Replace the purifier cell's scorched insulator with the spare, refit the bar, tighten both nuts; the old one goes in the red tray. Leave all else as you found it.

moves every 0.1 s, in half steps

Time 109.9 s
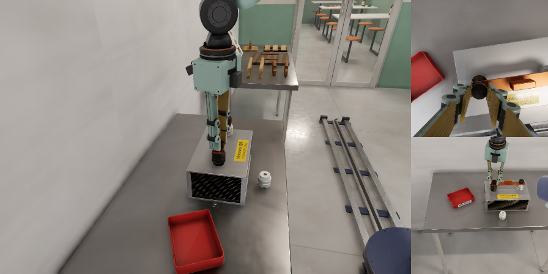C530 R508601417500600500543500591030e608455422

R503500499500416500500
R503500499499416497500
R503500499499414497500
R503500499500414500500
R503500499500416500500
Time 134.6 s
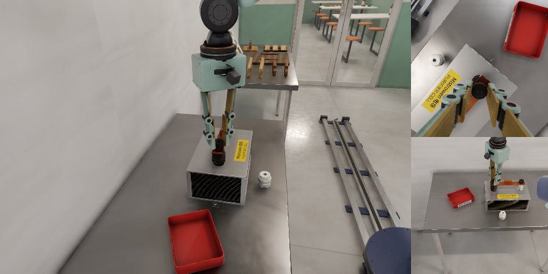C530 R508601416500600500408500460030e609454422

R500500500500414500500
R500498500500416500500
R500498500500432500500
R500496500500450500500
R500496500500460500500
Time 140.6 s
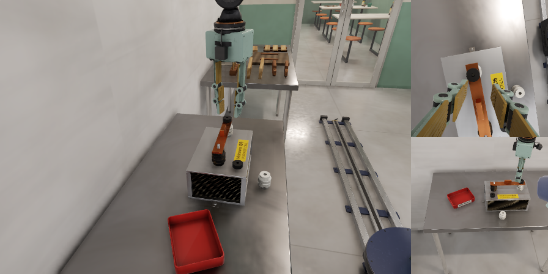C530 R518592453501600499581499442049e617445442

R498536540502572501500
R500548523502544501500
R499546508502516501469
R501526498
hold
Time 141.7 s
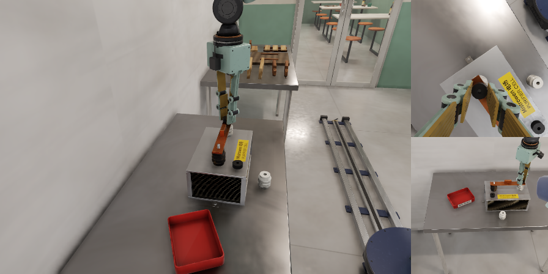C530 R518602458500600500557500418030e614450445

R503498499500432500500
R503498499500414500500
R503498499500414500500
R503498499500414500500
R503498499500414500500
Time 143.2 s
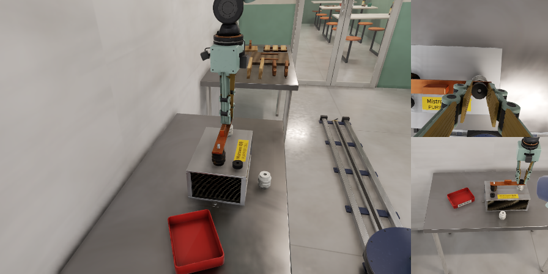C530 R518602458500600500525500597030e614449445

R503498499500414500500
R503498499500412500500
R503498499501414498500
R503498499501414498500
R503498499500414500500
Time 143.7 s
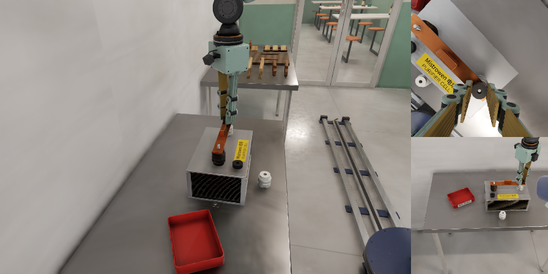C530 R518602458500600500458500591030e614449445

R502498501500414500500
R502498501500414500500
R502498501500414500500
R503498499500414500500
R503498499500414500500
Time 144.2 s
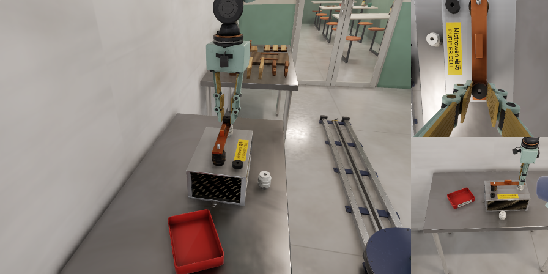C530 R518602458500600500407500537030e614449445

R502498501500414500500
R502498501500414500500
R502498501500414500500
R502498501500414500500
R502498501500414500500
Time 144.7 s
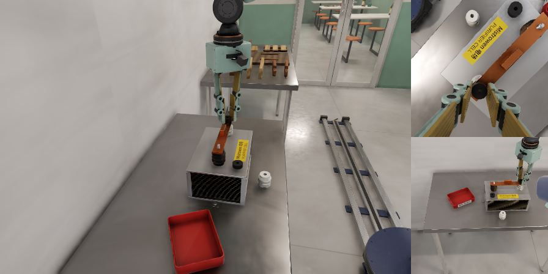C530 R518602458500600500411500455030e614449445

R502498501500416500500
R502498501500414500500
R502498501500424500500
R502498501500454500500
hold
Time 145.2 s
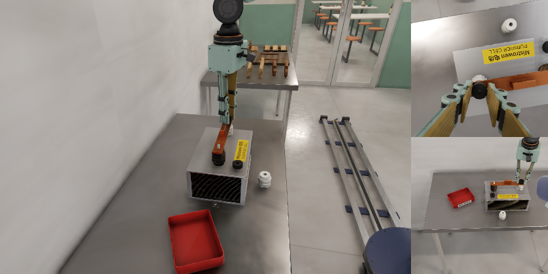C530 R518602458500600500450500414030e614449445

hold
R502498501500498500513
hold
R502498501501512498500
R500500500500532500500
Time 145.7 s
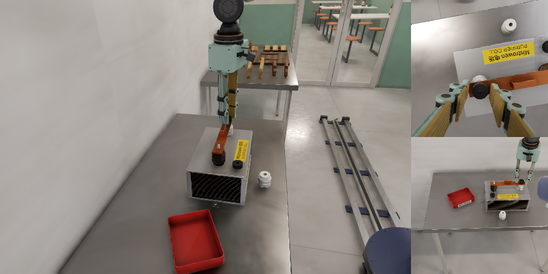C530 R518601458500600500446500416043e614449445

R499502497500558500500
R500500500500576500500
R500500500500584500500
R500500500500586500500
R500500500500586500500
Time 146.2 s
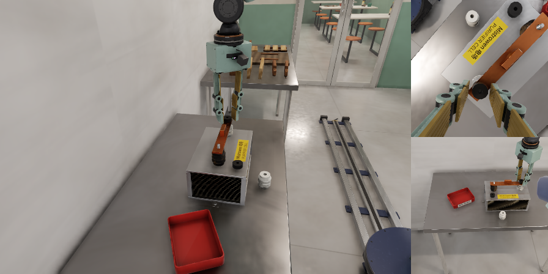C530 R518601458500600500405500470043e614449445

R500500500500586500500
R500500500500586500500
R500500500500586500500
R500500500500586500500
R500502500501586498500
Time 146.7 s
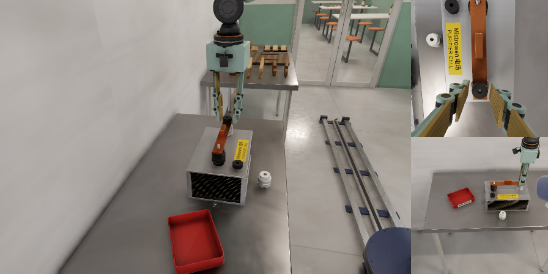C530 R518602458500600500411500545043e614449445

R500498500500586500500
R498500499500584500500
R500500500500586500500
R500500500500586500500
R500502500500586500500
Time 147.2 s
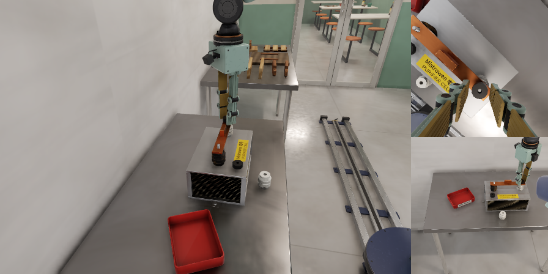C530 R518602458500600500467500595043e614449445

R502498501500584500500
R500500500500584500500
R500500500500586500500
R500500500500588500500
R500500500500586500500
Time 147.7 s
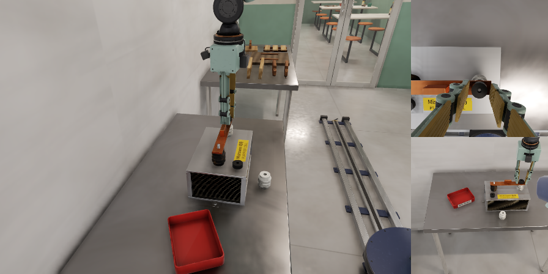C530 R518602458500600500535500594043e614449445

R500500500500586500500
R500500500500584500500
R500500500500584500500
R500500500500586500500
R500500500500586500500
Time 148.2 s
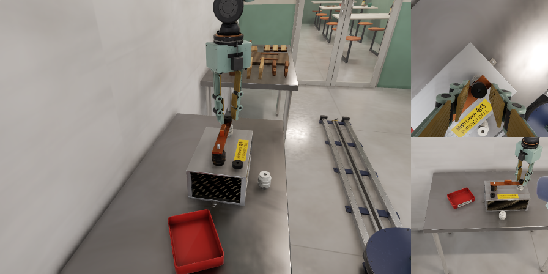C530 R518601458500600500590500543043e614449445

R500500500500586500500
R500500500500586500500
R500500500500586500500
R500500500500586500500
R500500500500586500500
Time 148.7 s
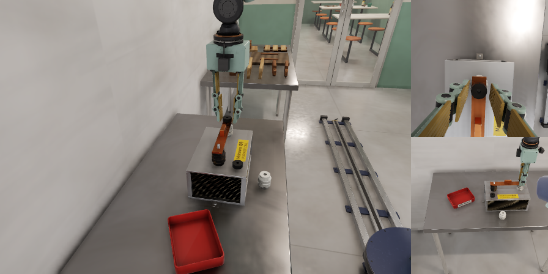C530 R518601458500600500592500460043e614449445

R500500500500584500500
R500500500500586500500
R500500500500568500476
R500500500500538500500
R500500500500494500500
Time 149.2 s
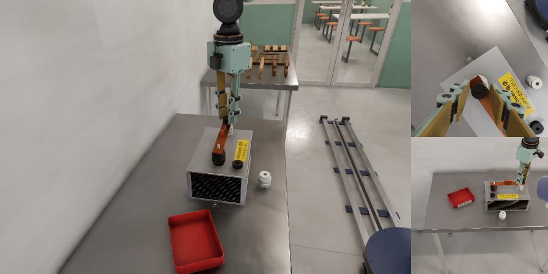C530 R518601458500600500558500418035e614449445

R500500500500452500500
R501500498500424500500
R501500498500414500500
R501500498500414500500
R501500498500414500500
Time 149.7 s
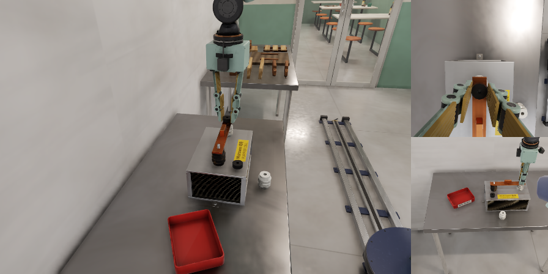C530 R518601458500600500596500472030e614449445

R501500498500414500500
R501500498500414500500
R503500499500414500500
R503500499500414500500
R503500499500414500500
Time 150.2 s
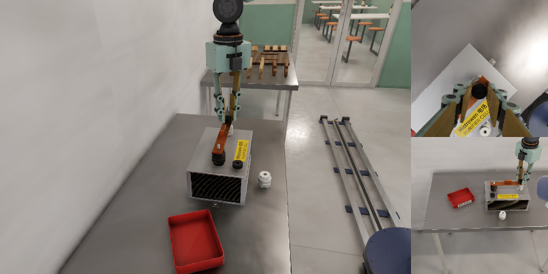C530 R518601458500600500589500546030e614449445

R503500499500414500500
R503500499498414499500
R503500499498414499500
R503500499500414500500
R503500499500414500500
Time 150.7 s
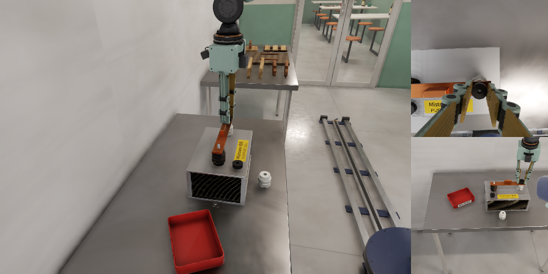C530 R518601458499600500532500595030e614449445

R503500499501414498500
R503500499501414498500
R503500499501414498500
R504500500500414500500
R503500499500414500500
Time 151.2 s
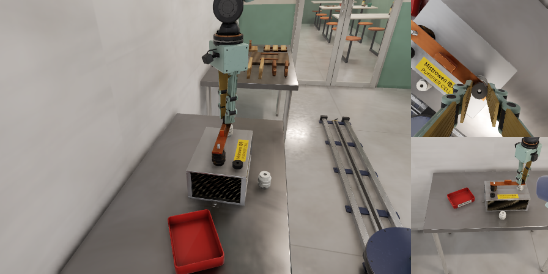C530 R518601458499600500458500591030e614449445

R504500500501414498500
R502500501501414498500
R502500501501414498500
R502500501500416500500
R502500501500414500500
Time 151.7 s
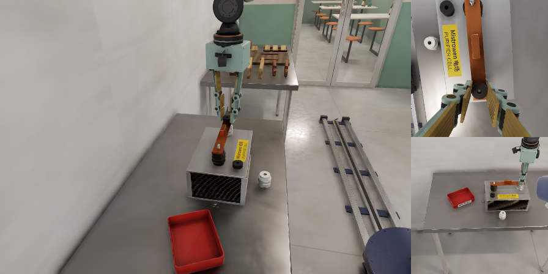C530 R518601458500600500407500537030e614449445

R502500501500414500500
R502500501500414500500
R502500501500416500500
R502500501500416500500
R502500501500414500500
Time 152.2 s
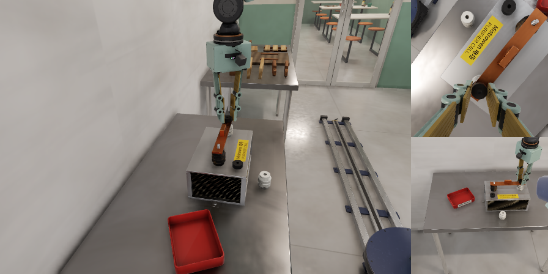C530 R518601458500600500405500470030e614449445

R502500501500414500500
R502500501500414500500
R502500501500416500500
R500500500500440500500
R500500500500472500500
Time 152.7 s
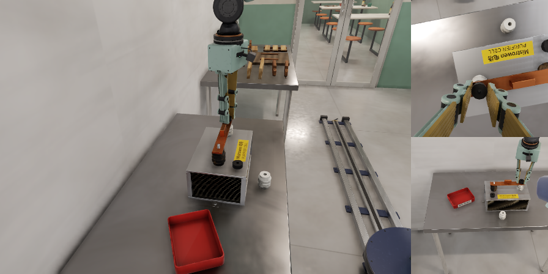C530 R518601458500600500449500414030e614449445

hold
hold
R500500500500498500512
R500500500500500500500
R500500500500514500500
R500500500500532500500
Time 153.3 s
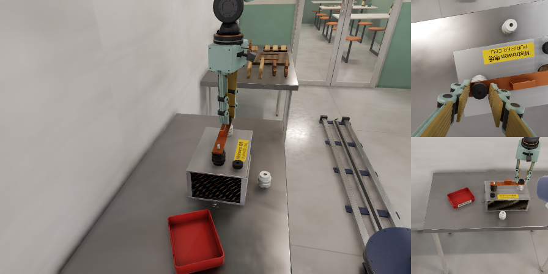C530 R518601458500600500447500415042e614449445

R500500500500556500500
R500500500500574500500
R500500500500584500500
R500500500500586500500
R500500500500586500500
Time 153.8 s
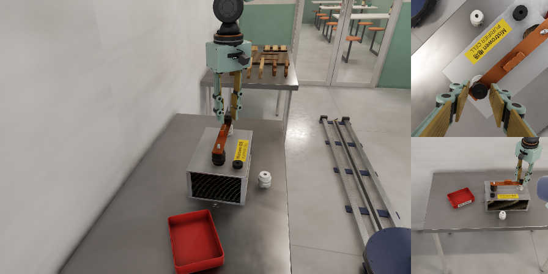C530 R518601458500600500407500463042e614449445

R500500500500586500500
R500500500500586500500
R500500500500586500500
R500500500500586500500
R500500500500586500500
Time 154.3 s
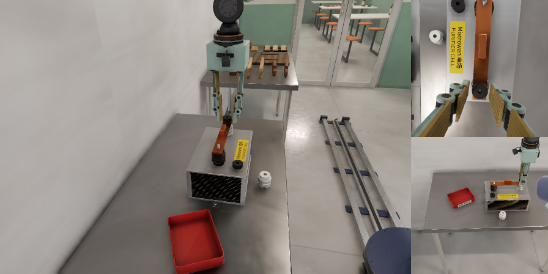C530 R518601458500600500408500538042e614449445

R500500500500586500500
R500500500500586500500
R500500500500586500500
R500500500500586500500
R500500500500584500500
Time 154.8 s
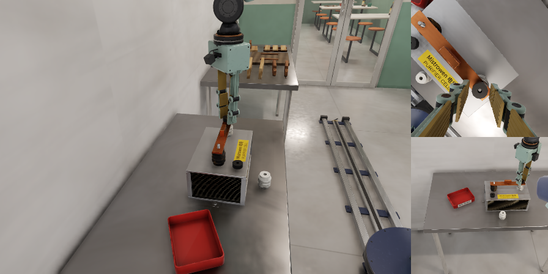C530 R518601458500600500460500592042e614449445

R500500500500584500500
R500500500500586500500
R500500500500586500500
R500500500500586500500
R500500500500586500500
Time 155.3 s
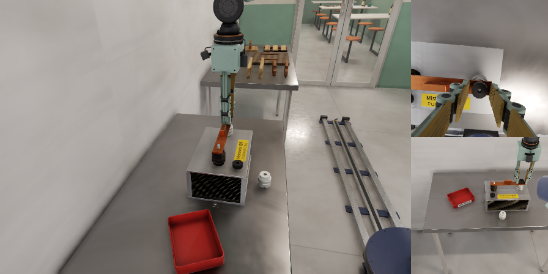C530 R518601458500600500535500594042e614449445

R500500500500586500500
R500500500500586500500
R500500500500586500500
R500500500500586500500
R500500500500584500500
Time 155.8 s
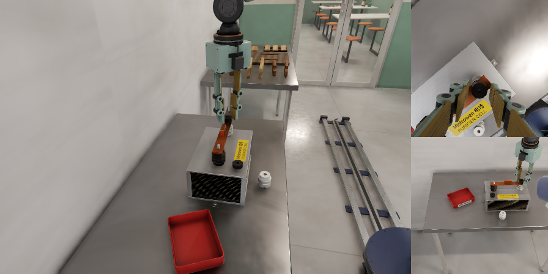C530 R518601458500600500587500549042e614449445

R500500500500586500500
R500500500500586500500
R500500500500586500500
R500500500500586500500
R500500500500586500500
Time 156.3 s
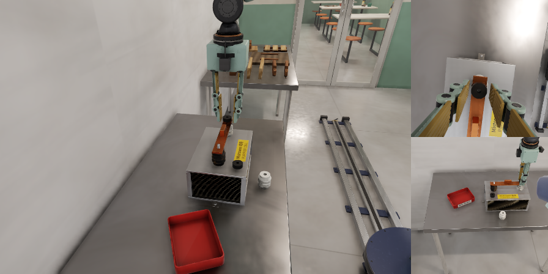C530 R518601458500600500595500467042e614449445

R500500500500586500500
R500500500500586500500
R500500500500568500476
R500500500500538500500
R500500500500494500500
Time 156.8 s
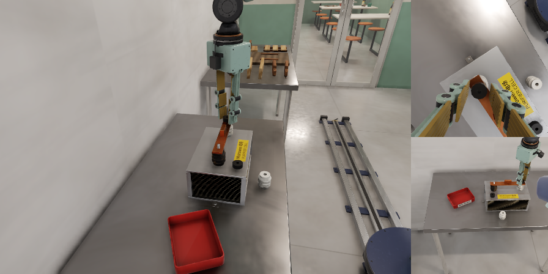C530 R518601458500600500557500418042e614449445

R500500500500450500500
R500500500500424500500
R501500498500414500500
R501500498500414500500
R503500499500414500500
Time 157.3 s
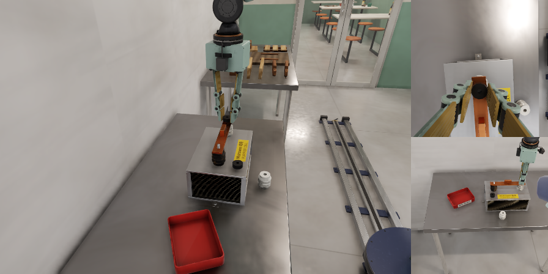C530 R518601458500600500594500465030e614449445

R503500499500416500500
R503500499500416500500
R503500499500414500500
R503500499500414500500
R503500499498416499500
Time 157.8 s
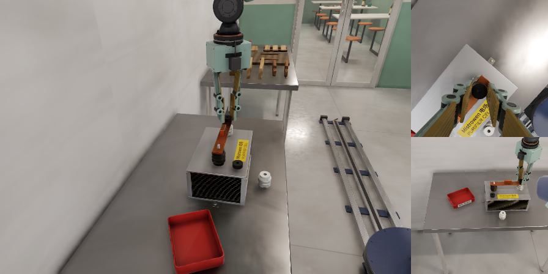C530 R518601458500600500594500533030e614449445

R503500499498416499500
R503500499500414500500
R503500499500414500500
R503500499500416500500
R503500499499416497500
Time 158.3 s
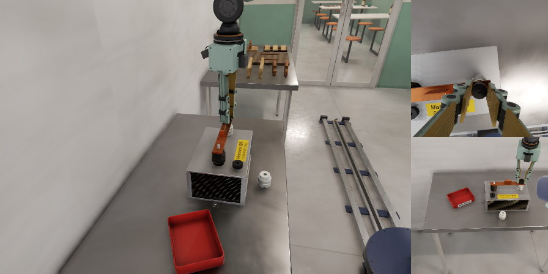C530 R518601458499600500546500589030e614449445

R503500499501416498500
R503500499501414498500
R503500499500414500500
R503500499500416500500
R503500499500416500500
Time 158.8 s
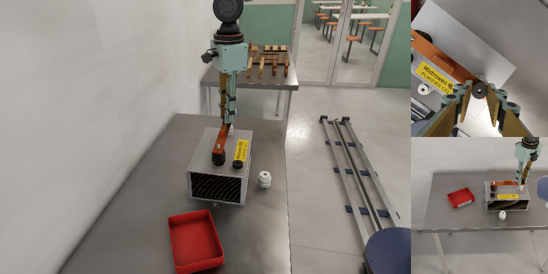C530 R518601458500600500465500594030e614449445

R502500501501414498500
R502500501501414498500
R502500501500416500500
R503500499500416500500
R502500501500416500500
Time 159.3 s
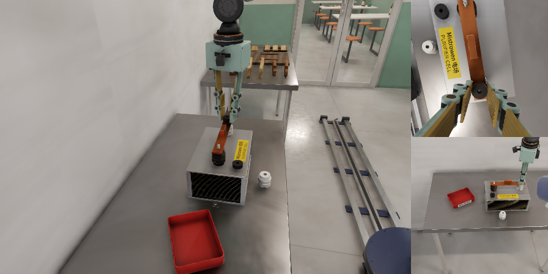C530 R518601458500600500413500550030e614449445

R502500501501414498500
R502500501500414500500
R502500501500416500500
R502500501500416500500
R502500501500416500500
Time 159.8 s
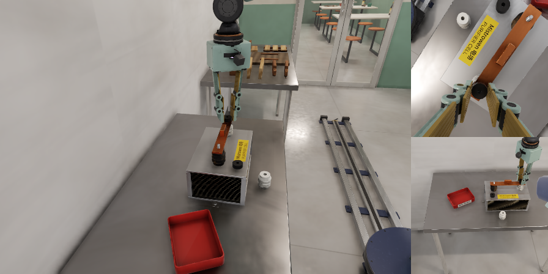C530 R518601458500600500405500469030e614449445

R502500501500414500500
R502500501500414500500
R502500501500416500500
R502500501500440500500
R500500500500472500500
